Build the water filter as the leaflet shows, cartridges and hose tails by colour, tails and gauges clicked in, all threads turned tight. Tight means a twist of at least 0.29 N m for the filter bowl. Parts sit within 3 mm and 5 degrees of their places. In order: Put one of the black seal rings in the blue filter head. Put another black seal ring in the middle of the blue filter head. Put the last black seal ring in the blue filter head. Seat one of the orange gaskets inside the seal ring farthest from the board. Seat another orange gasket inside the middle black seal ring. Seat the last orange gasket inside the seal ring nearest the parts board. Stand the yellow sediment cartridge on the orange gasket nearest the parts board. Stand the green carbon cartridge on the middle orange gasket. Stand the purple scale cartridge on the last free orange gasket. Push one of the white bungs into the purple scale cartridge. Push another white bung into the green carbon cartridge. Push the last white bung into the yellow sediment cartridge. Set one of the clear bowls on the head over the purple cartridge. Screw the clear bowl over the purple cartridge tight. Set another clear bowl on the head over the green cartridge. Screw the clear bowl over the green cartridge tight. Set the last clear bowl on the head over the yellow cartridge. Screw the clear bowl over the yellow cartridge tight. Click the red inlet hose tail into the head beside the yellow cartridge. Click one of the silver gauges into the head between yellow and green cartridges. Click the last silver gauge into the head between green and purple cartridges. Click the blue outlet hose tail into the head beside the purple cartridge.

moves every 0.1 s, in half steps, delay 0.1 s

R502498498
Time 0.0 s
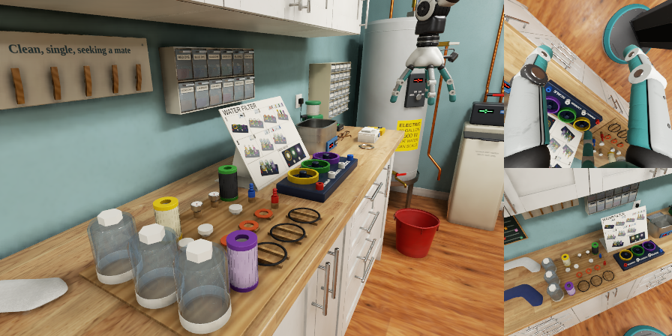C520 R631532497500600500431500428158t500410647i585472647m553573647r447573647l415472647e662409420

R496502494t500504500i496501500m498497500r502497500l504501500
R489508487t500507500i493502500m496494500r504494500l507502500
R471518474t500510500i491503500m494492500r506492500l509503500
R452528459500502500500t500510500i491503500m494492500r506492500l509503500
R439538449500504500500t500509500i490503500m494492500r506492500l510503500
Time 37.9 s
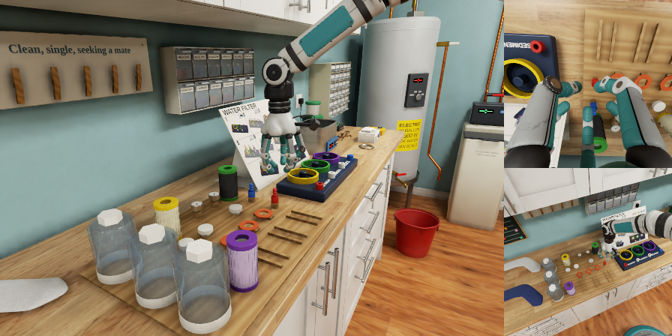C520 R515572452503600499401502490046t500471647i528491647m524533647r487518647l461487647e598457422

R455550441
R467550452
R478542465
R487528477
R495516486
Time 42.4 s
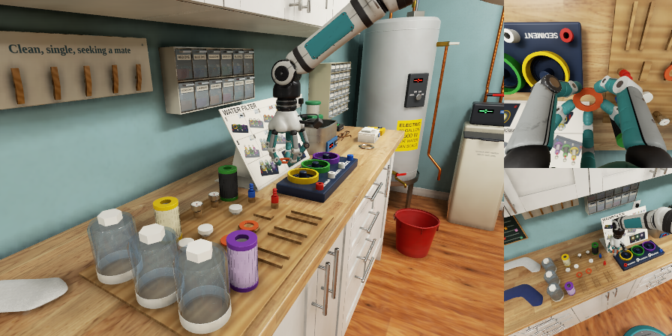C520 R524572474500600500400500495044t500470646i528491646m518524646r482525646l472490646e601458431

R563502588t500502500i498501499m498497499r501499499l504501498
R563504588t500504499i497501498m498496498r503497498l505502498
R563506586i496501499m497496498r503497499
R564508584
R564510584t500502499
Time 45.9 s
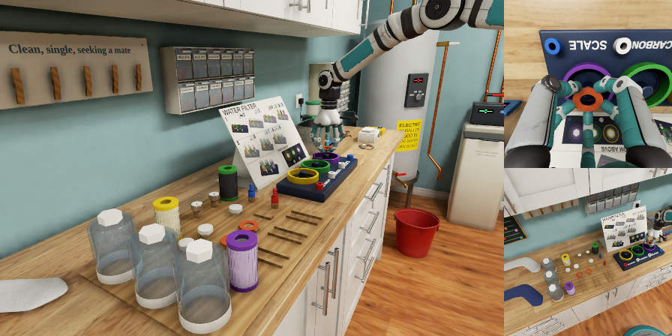C520 R569582537500600500400500495043t500471646i528490645m518523646r482524646l472491646e623473463

R500524498i500501500m499499499r499500500
R502526498t500501500m499499500l502500499
R502520500t501500500l501501500
R502516500m499499500
R502510498i501500500r501500500l500501500
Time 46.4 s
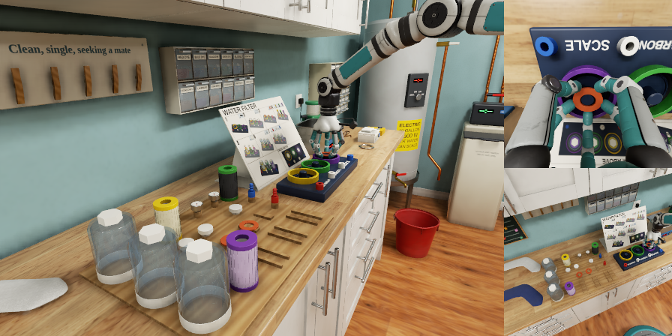C520 R569588537500600500400500495045t500470646i529491646m518524646r481525647l472490646e622477463

R502506498
hold
Ri499500500m500500499l501500500
hold
Ri499500500m500500501
R502498498t500501500i500501500m500500501l500501500
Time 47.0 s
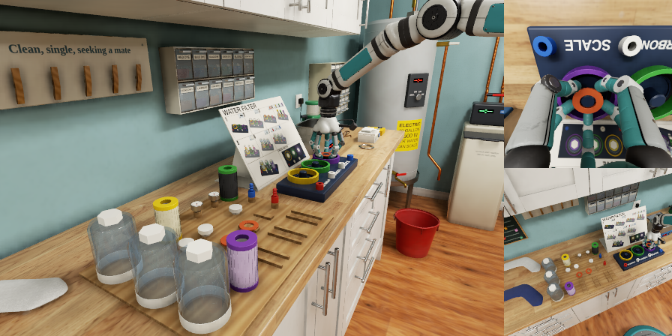C520 R569589537500600500400500495046t500469647i529490646m518524646r482526647l471491647e622478464

Rt500499500i501500500r499500500l499500500
R502496498m500501500r499501500
R502494498t500498500i502499500m501501500l498499500
Rt500498500i502499500r499502500
R502490500t500497500i503499500m502502500r498503500l497499500
R502482500m502503500r499502500l497499500
R502480500r499501500
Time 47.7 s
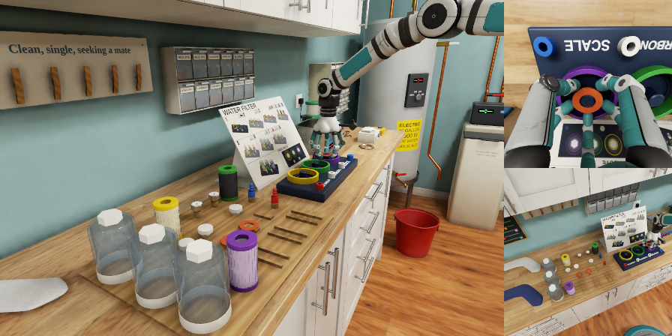C520 R569589537500600500400500495051t500466647i532489646m519526647r480528647l469490647e622478464

R502484498
R504490498
hold
hold
hold
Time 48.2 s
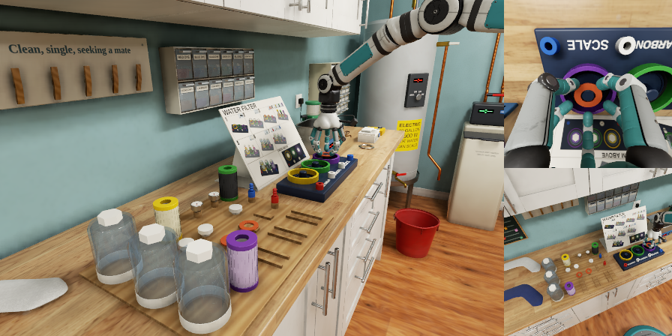C520 R569585537500600500400500495054t500465647i533489646m521528647r479529647l467489647e622475463

R502496498t500504500i497501500m497497500r502497500l504501500
R502494498t500507500i494502500m495494500r505494500l507502500
R502492498t500510500i491503500m494492500r506491500l510503500
Rt500505500i491503500m497495500r503495500l505502500
Rt500505500i496502500m497495500r504495500l506502500
Rt500501500i500501500m499498499r501498499l502501499
